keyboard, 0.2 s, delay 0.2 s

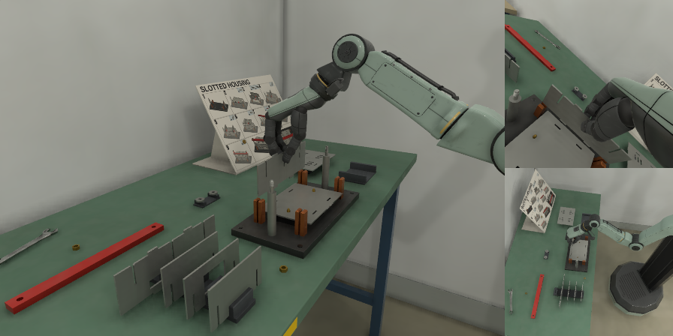R 67 248 790, -6 100 3, -92 -7 40, 0, tips 20 49 148, 27 67 150, 6 64 149, -17 61 145. Base. Camera 390, -1 33 94, 100 2 0

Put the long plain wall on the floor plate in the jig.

> f16
